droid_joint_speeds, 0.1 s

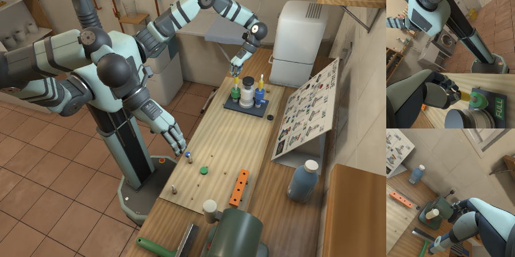R joints 153 28 54 89 67 -23 -32, 538 -188 418, 0 0 -100, 100 0 0, 81, tips 13 -10 103, 18 89 104, 3 90 105, -11 90 102. L joints 135 34 -28 77 -66 -75 -95, 410 399 192, 0 -1 -100, 40 92 0, 4, tips 14 -31 104, 21 -48 105, 5 -47 103, -9 -36 48. Torso joints 827. Base. Camera 852 -433 883, -45 49 -75, 80 59 -9

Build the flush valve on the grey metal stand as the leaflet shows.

[0.00, 0.00, 0.00, -0.01, 0.00, 0.00, 0.00, 0.00, 0.000, 0.000, 0.000, 0.000, 0.000, 0.000, 0.000, 0.000, 0.000, 0.000, 0.000, 0.000, 0.00, 0.00, 0.01, -0.01, 0.00, 0.00, 0.00, 0.86, -0.005, 0.035, 0.003, -0.001, -0.036, 0.000, 0.000, -0.032, 0.005, 0.000, 0.006, 0.012, 0.000, 0.000, 0.000, 0.00]
